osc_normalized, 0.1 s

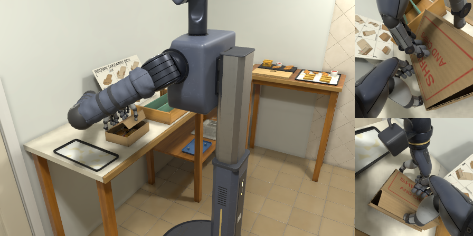R 422 -2 969, -10 -1 -99, 99 6 -10, 56, tips 14 10 124, 21 81 125, 4 82 126, -12 82 121, -28 84 109. L 524 27 906, 1 0 -100, -12 99 0, 60, tips 15 -9 124, 21 -84 125, 4 -84 125, -12 -85 122, -28 -87 109. Base. Camera -468 1006 1591, 47 -77 -43, -86 -51 -2

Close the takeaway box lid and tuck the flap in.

[-0.003, -0.002, -0.036, 0.001, -0.070, 0.001, -0.12, 0.000, 0.000, 0.000, 0.000, 0.000, 0.000, 0.000, 0.000, 0.000, 0.000, 0.000, 0.000, 0.000, 0.000, 0.000, 0.000, 0.000, 0.000, 0.000, 0.000, 0.000, -0.26, 0.000, 0.000, 0.000, 0.000, 0.000, 0.000, 0.000, 0.000, 0.000, 0.000, 0.000, 0.000, 0.000, 0.000, 0.000, 0.000, 0.000, 0.000]
